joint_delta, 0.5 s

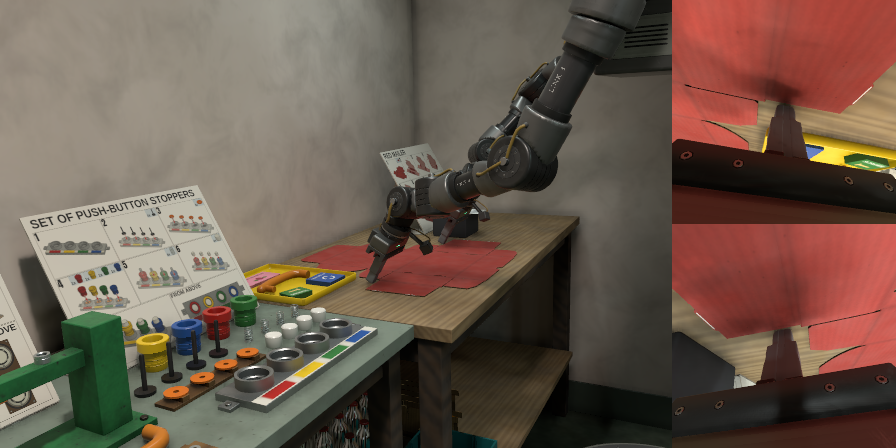R joints 56 26 -109 60 -21 -25 117, 614 -280 755, 47 -1 -88, 1 100 0, 0. L joints 22 3 -25 58 0 -51 24, 620 169 755, 48 -1 -88, 1 100 0, 0. Torso joints 890. Base. Camera -69 1464 1160, 51 -84 -18, -86 -51 -5

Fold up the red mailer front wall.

R490559472648527407523500 L404534478650529448502500 T498
